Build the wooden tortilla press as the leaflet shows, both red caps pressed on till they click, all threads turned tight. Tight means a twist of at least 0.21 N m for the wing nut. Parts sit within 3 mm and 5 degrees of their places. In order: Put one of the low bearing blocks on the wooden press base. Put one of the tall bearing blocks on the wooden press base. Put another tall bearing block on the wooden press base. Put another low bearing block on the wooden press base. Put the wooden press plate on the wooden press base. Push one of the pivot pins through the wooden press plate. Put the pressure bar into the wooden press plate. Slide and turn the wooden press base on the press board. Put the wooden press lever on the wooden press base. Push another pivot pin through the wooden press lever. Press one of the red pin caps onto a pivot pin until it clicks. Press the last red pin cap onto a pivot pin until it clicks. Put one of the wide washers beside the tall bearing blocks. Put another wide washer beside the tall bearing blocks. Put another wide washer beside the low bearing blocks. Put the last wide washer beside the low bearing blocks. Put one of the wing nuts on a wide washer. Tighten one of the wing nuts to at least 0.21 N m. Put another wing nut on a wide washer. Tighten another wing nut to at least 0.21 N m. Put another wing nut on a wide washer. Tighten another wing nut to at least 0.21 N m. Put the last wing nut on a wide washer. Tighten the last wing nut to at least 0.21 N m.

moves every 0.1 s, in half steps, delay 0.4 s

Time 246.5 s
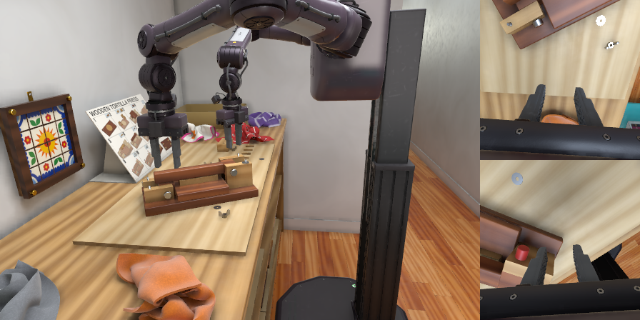C518 R490583533500600500573500568036e508484598 L451570448500600500598500481040e509479407

R545530579500570500500e556524567
R545532579500572500500
R543530578500570500500
R541528572500564500500
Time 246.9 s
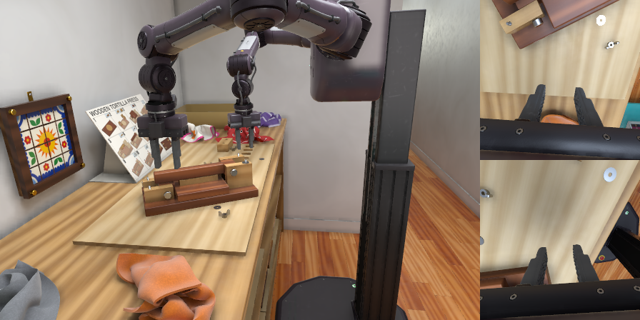C518 R500590550500600500598500520036e517490615 L451570448500600500598500482040e509479407

R538524561501556498500
R525516545500540500500
R516510528500524500500
R509504512500512500500
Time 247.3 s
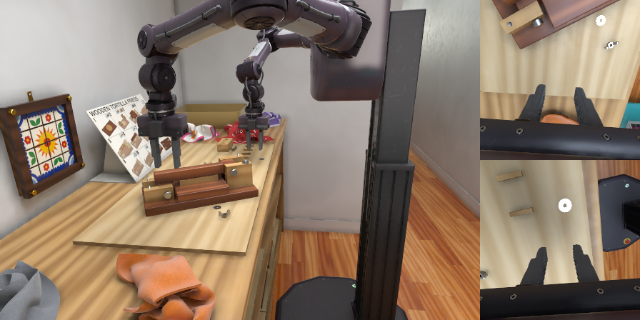C518 R509597568500600500594500466036e532495630 L451570448500600500598500482040e509479407

hold
hold
hold
hold
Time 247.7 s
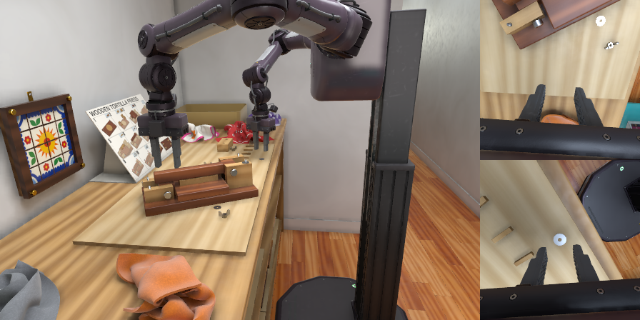C518 R515601578500600500579500438036e543498638 L451569448500600500598500482040e509479407

hold
R501500498
hold
hold
hold
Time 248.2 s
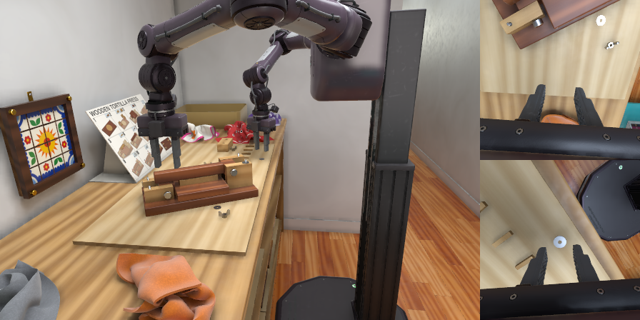C518 R515601578500600500578500437036e544498638 L451570448500600500598500481040e509479407

R502526501
R502552501
R502548504
R502528501
R502512501
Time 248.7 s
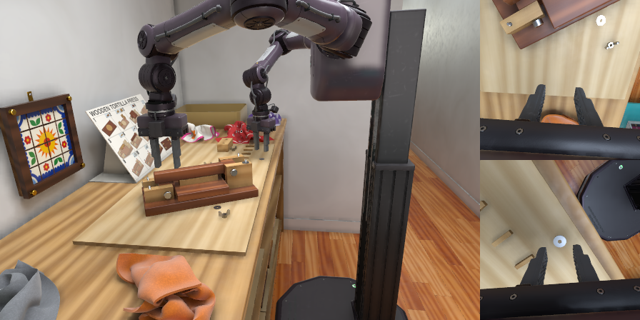C518 R515601578500600500578500437036e543498638 L451570448500600500598500482040e509479407

hold
hold
R503502499500500500465
hold
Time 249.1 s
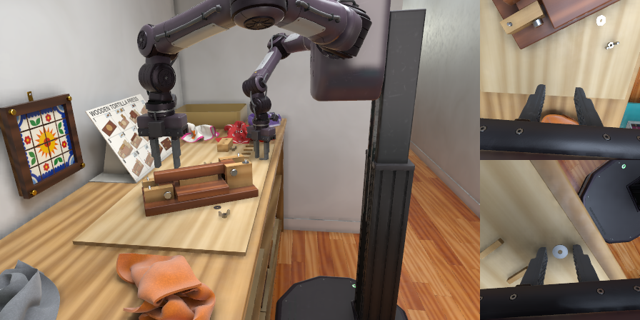C518 R515610578500600500578500437036e542502636 L451570448500600500598500482040e509479407

hold
hold
hold
R502502501
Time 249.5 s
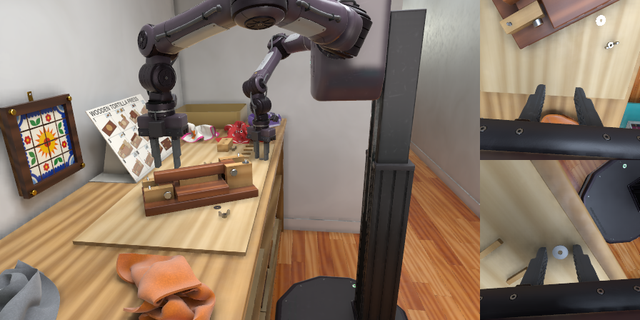C518 R515611578500600500578500437035e541503636 L451570448500600500598500482040e509479407

hold
hold
R502484501
R502462501
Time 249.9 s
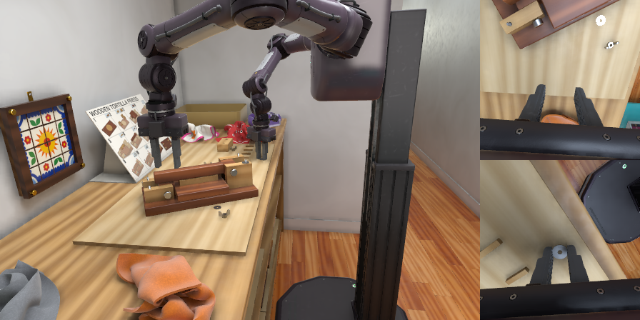C518 R515611578500600500578500437020e541503636 L451570448500600500598500482040e509479407

R499436495500492500500
R496418484500480500500
R491410467501460498500e470456485
R485412450501442498500e450452471
R479418440502432501500e441452462
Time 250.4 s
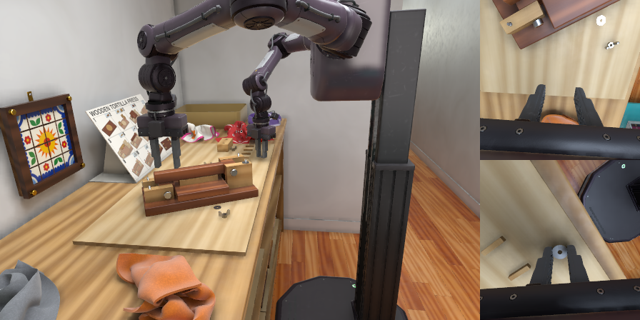C518 R515607578500600500578500437020e543501637 L451570448500600500598500481040e509479407

R480430438500428500500e442440453
R482448439500428500500e442444444
R482464439500428500500e446450441
R481480441500428500500e450456439
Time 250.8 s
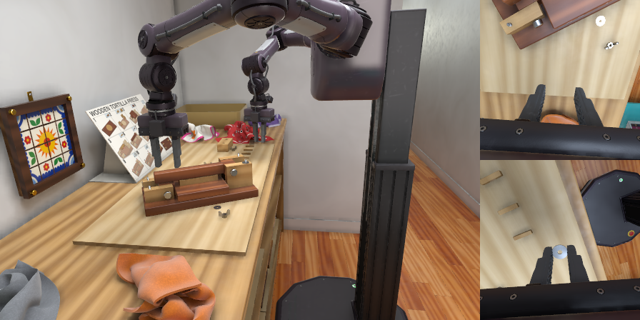C518 R513588571500600500592500462020e538492635 L451569448500600500598500482040e509479407

R481492441500430500500e453472441
R481498441500430500500e457486443
R481500441497428501500e463488440
R481500441497428501500
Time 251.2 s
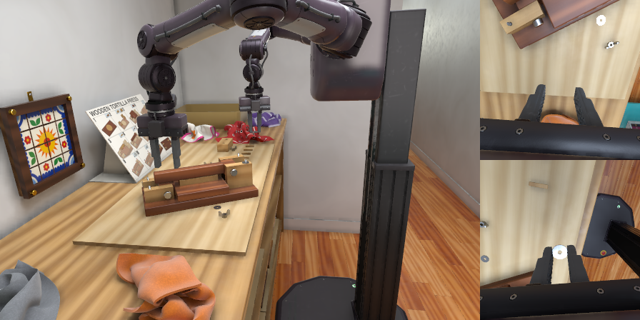C518 R508577557500600500599500516020e526480623 L451570448500600500598500482040e509479407

R481498441499428502500
R481498441500430500500
R481498441500430500500
R481500441499428502500
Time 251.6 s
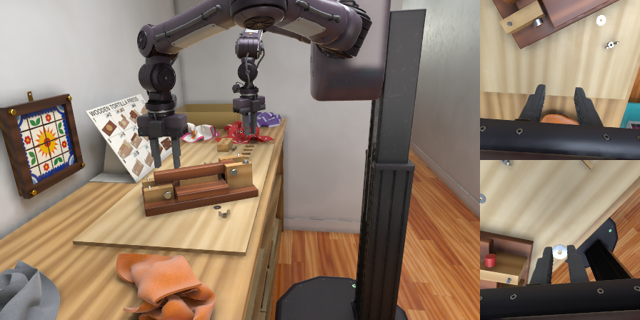C518 R503576544500600500576500565020e516475610 L451570448500600500598500482040e509479407

R482500443499428502500e485486438
R483498446500432500500e486494444
R485498450500438500500
R489498463500454500500
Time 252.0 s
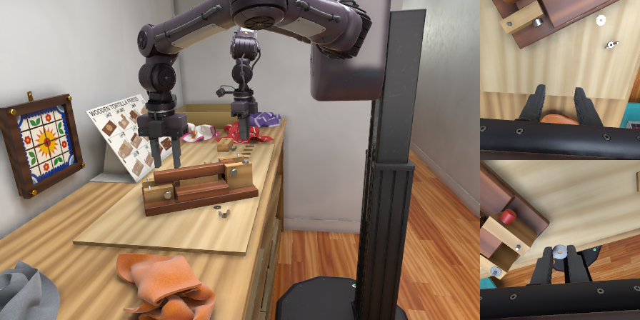C518 R499576531501600500531499595020e510473596 L451570448500600500598500482040e509479407

R494498478499472502500
R500498493497486501500
hold
hold
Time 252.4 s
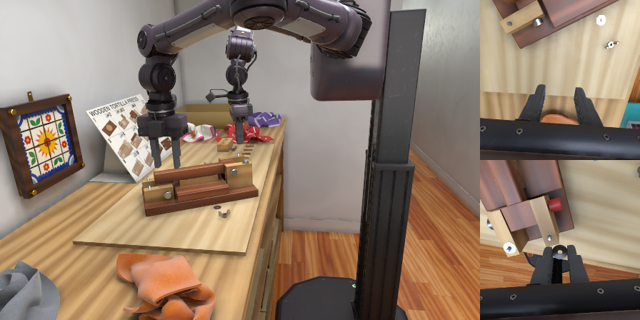C518 R495576519500600500486500599020e507472583 L451570448500600500598500482040e509479407

R502500501
R503502499
R504516500
R505528503
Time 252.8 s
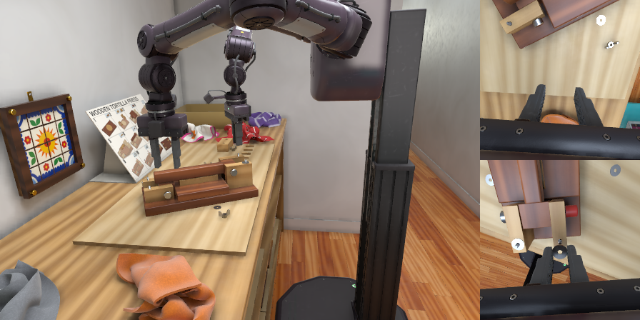C518 R493576515500600500467500594020e507471580 L451570448500600500598500482040e509479407

R503532502
R503528502
R503520502
R502512501
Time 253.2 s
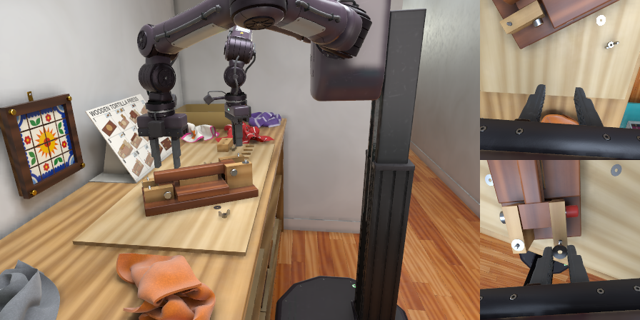C518 R493576515500600500467500594020e506472579 L451570448500600500598500481040e509479407

hold
hold
hold
hold
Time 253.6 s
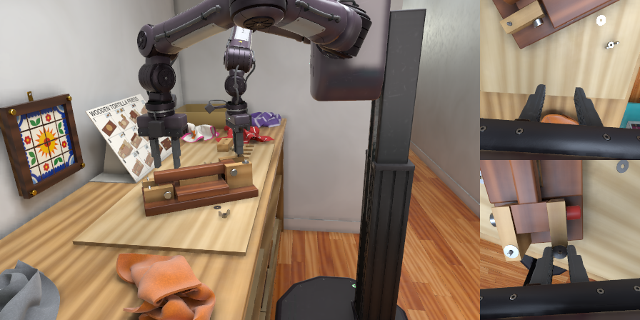C518 R494583515500600500467500594020e505476578 L451570448500600500598500482040e509479407

hold
R502498504
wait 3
R503504502
R503508502500500500519
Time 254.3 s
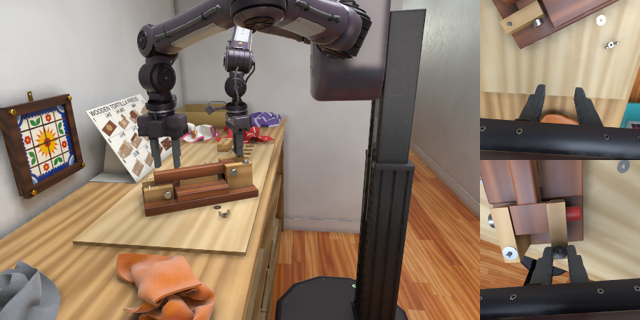C518 R493584515500600500467500594020e505477578 L451570448500600500598500482040e509479407

R503506502
R502504501
hold
hold
R503498502
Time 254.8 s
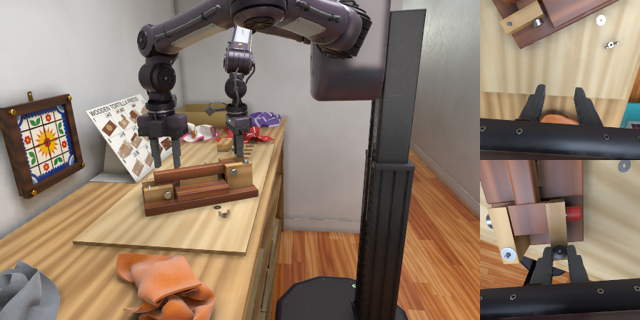C518 R493585515500600500467500594020e505477578 L451570448500600500598500482040e509479407

hold
hold
hold
R503480502 L519516515500490500496
R502460504 L536536530500480500500
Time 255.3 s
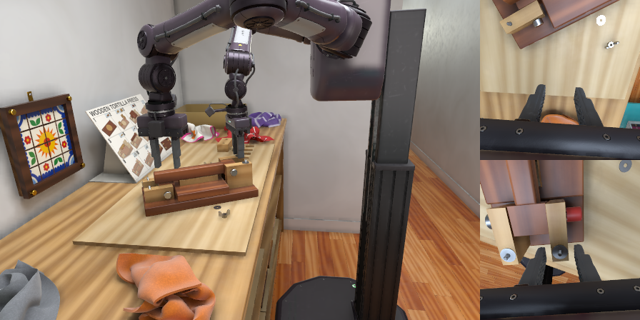C518 R493586515500600500467500594039e505478578 L451570448500600500598500482040e509479407

R501444514 L555558545500472500500
R496440530 L565570556500464500500
R492458562 L571576562500460500500
R486480591 L570576563500460500500
R484492608e531484578 L564570558500464500500e474530524
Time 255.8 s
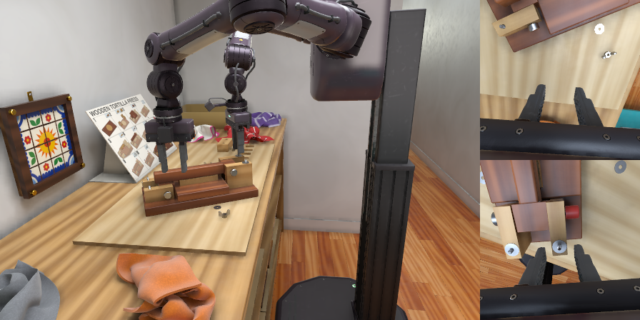C518 R493580516500600500467500594039e505475579 L455575452500600500600500492036e509481407

R484494611 L554560550499468502500
R485496609 L540544535502478501500
R485496609 L527526520502486501500
R484494608 L514510508
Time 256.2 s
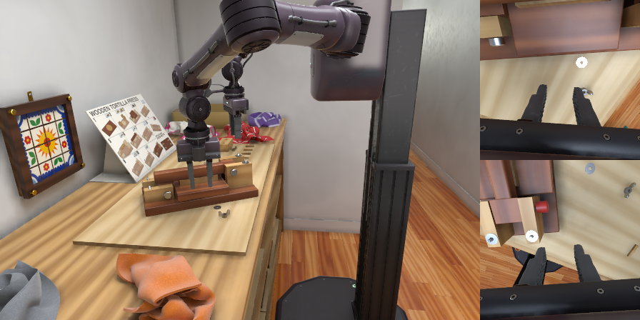C518 R491572531500600500467500594039e510469592 L470592465500600500598500521036e505489409

R484494608
R483494610e547514559
R483496610e547518555
R484496611e544524548
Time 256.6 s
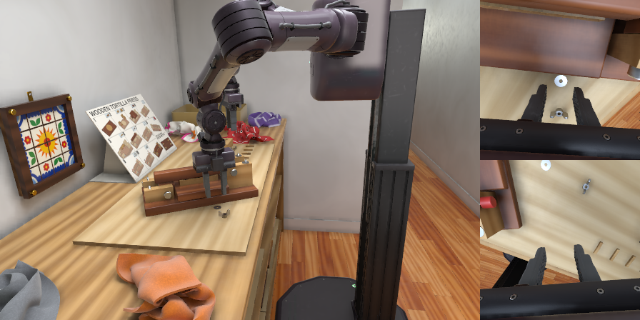C518 R487572555500600499467501594039e519467610 L478601472500600500593500535036e502494413

R483494610e541526545
R484494608
R485496607
R486496596
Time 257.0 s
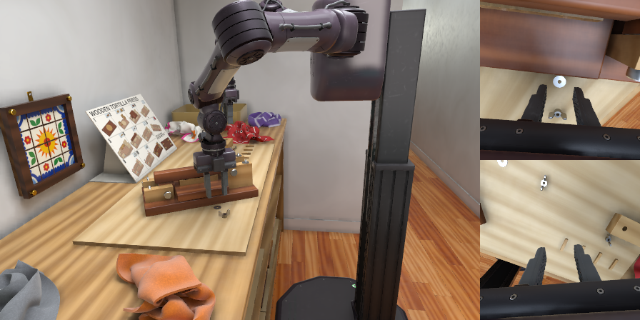C518 R483571576500600499467501594039e531469624 L478601472500600500594500535036e502494413

R488494581
R492494558
R497496533
R499498513
